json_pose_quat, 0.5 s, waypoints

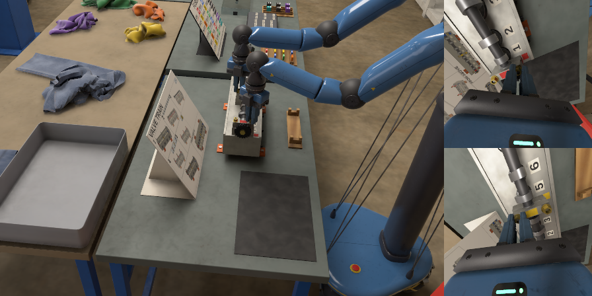R 672 -107 190, 0 0 -100, -98 21 0, 12. L 614 94 189, 0 0 -100, -82 58 0, 12. Base. Camera 644 1344 1057, 4 -78 -63, -100 -9 4
{"right": {"position": [0.672, -0.107, 0.190], "rotation": [0.001, 0.628, -0.778, -0.002], "gripper": 0.012}, "left": {"position": [0.614, 0.094, 0.189], "rotation": [0.001, -0.459, 0.889, 0.000], "gripper": 0.012}, "base": [0.000, 0.000, 0.000]}

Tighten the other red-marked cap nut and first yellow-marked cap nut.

{"right": {"position": [0.672, -0.107, 0.189], "rotation": [0.001, 0.135, -0.991, 0.000], "gripper": 0.007}, "left": {"position": [0.614, 0.093, 0.189], "rotation": [0.001, 0.058, 0.998, 0.001], "gripper": 0.007}, "base": [0.000, 0.000, 0.001]}
